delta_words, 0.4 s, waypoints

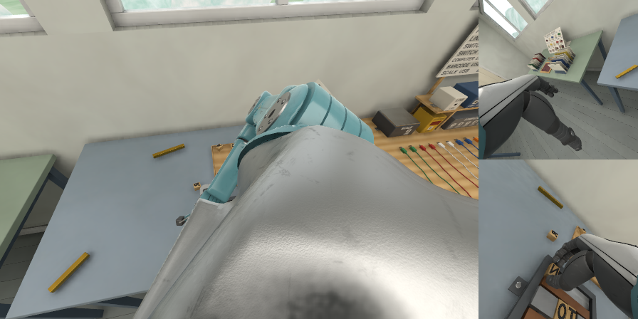R -108 648 315, 0 100 0, -18 0 98, 28, tips 15 26 124, 24 69 125, 7 69 125. L -468 306 -235, 0 100 0, 94 0 -34, 96, tips 15 12 123, 21 -106 124, 4 -106 125. Base. Head -70 51. Camera 686, 0 77 63, 100 0 0

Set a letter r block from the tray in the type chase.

R up 5 open 5t501497500i500500500m500502500 L left 1 away 1 B501500500 E501500
